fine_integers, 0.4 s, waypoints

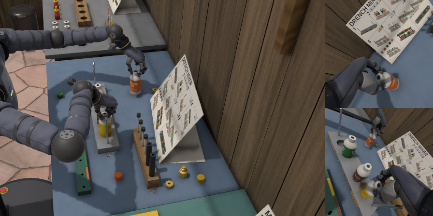R 468 -92 132, 0 0 -100, 86 50 0, 16, tips 15 28 124, 23 60 126, 6 58 125, -10 43 56, -22 42 51. L 669 196 122, 0 0 -100, -87 49 0, 24, tips 15 -26 125, 24 -63 126, 6 -67 126, -10 -40 66, -21 -39 60. Base. Camera 315 -1221 1129, 26 72 -64, 96 -29 5
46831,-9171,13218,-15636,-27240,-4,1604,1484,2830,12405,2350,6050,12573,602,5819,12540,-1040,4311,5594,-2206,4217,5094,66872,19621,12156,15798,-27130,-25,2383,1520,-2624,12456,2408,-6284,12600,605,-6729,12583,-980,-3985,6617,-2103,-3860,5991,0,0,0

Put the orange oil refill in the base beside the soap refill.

46823,-9165,13264,-15637,-27242,-6,93,1723,5056,11693,2162,4679,12064,561,4916,12130,-1076,4267,5548,-2141,4132,5118,66853,19634,12172,15797,-27129,-24,540,1516,-2705,12372,2408,-6184,12600,605,-5786,12560,-985,-3976,6620,-2075,-3858,5985,0,0,-1
